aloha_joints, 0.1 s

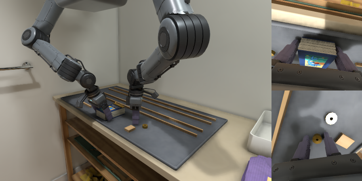R joints -16 37 -54 109 -17 -69 -52, 124 -140 22, 0 0 -100, -76 -65 0, 38. L joints -34 10 -70 91 63 -33 10, 44 10 26, 39 -1 -92, 2 100 0, 94. Torso joints 622. Base. Camera -378 -634 372, 68 68 -28, 71 -71 1
[-0.598, 0.181, -1.215, 1.589, 1.099, -0.568, 0.183, 1.00, -0.286, 0.646, -0.949, 1.908, -0.295, -1.200, -0.913, 0.41, 0.622, 0.000, 0.000, 0.000]

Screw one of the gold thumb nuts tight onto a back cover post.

[-0.595, 0.181, -1.213, 1.581, 1.090, -0.568, 0.192, 1.00, -0.285, 0.645, -0.952, 1.898, -0.286, -1.192, -0.920, 0.41, 0.622, 0.000, 0.000, 0.000]
